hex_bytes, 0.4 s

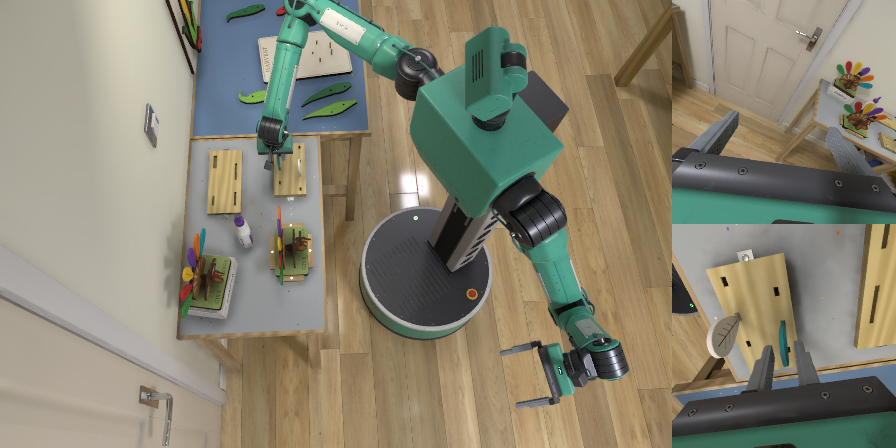R -178 1628 936, 0 99 12, -100 1 -4, 25. L 428 1331 176, -88 45 -14, -25 -19 95, 110. Base. Camera 1734, 1 92 39, 100 -1 0

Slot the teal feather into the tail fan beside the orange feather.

804809821800800800FF4800800800800800800000800800800
